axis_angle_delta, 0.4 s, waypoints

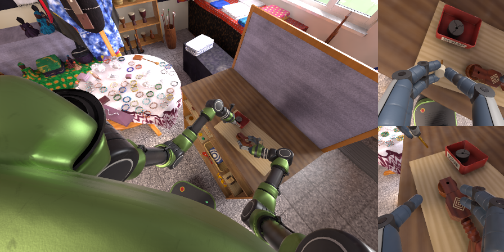R 560 -157 83, 59 57 -58, 70 -71 2, 62, tips 0 -40 145, 12 39 147, -12 39 147. L 630 -13 127, 40 -17 -90, -18 -98 10, 4, tips 0 13 144, 12 -9 146, -12 -9 146. Base. Camera 93 27 890, 44 21 -87, 43 -90 0

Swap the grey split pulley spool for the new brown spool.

right position: -0.5 0.0 -1.6; rotation: 0.64 0.34 -0.69 1.5; index: 0.0 -0.1 0.0; middle: 0.0 -0.1 0.0
left position: -0.6 -4.2 0.4; rotation: 0.18 0.68 0.71 18.0; gripper: 0.0; thumb: 0.0 -2.4 -1.2; index: 0.0 2.6 -1.5; middle: 0.0 2.3 -1.2
base: 0.0 0.0 0.0
